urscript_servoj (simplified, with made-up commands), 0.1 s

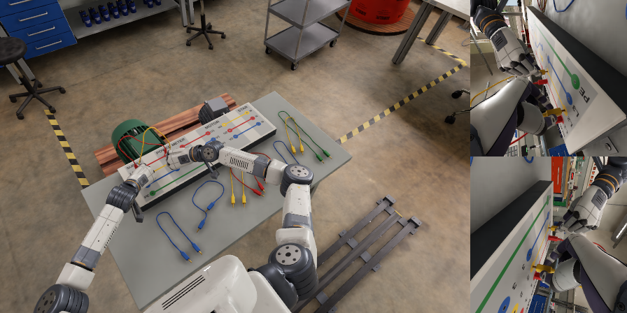R joints 57 48 -66 80 104 -26 -102, 711 -218 75, 80 4 -59, -1 100 5, 2, tips 15 35 123, 17 58 124, 7 45 63, -10 44 56, -22 42 51. L joints 61 11 -70 72 43 -34 -45, 710 -85 77, 78 -1 -62, 0 100 -2, 1, tips 15 -35 124, 16 -57 124, 7 -45 63, -10 -43 57, -21 -41 51. Torso joints 706. Base. Camera 15 1 1043, 46 -37 -81, -60 -80 2
right: servoj([1.0006, 0.8378, -1.1585, 1.3984, 1.8102, -0.4559, -1.7858])
right: rq_move(251)
right: set_thumb([0.015, 0.035, 0.123])
right: set_index([0.017, 0.058, 0.124])
right: set_middle([0.007, 0.045, 0.063])
right: set_ring([-0.010, 0.044, 0.056])
right: set_little([-0.022, 0.042, 0.051])
left: servoj([1.0690, 0.1938, -1.2204, 1.2489, 0.7455, -0.5891, -0.7845])
left: rq_move(253)
left: set_thumb([0.015, -0.035, 0.124])
left: set_index([0.016, -0.057, 0.124])
left: set_middle([0.007, -0.045, 0.063])
left: set_ring([-0.010, -0.043, 0.057])
left: set_little([-0.021, -0.041, 0.051])
set_torso([0.706])
set_base([0.000, 0.000, 0.0000])

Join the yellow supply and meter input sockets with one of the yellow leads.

right: servoj([0.9749, 0.8200, -1.1379, 1.3623, 1.8355, -0.4629, -1.8392])
right: rq_move(254)
right: set_thumb([0.019, 0.058, 0.114])
right: set_index([0.021, 0.035, 0.114])
right: set_ring([-0.010, 0.044, 0.055])
right: set_little([-0.021, 0.041, 0.052])
left: servoj([1.0592, 0.1867, -1.2294, 1.2158, 0.7558, -0.5640, -0.8031])
left: rq_move(255)
left: set_thumb([0.020, -0.068, 0.108])
left: set_index([0.023, -0.025, 0.105])
left: set_middle([0.007, -0.045, 0.062])
left: set_ring([-0.010, -0.043, 0.056])
left: set_little([-0.021, -0.042, 0.051])
set_base([0.000, 0.000, 0.0001])
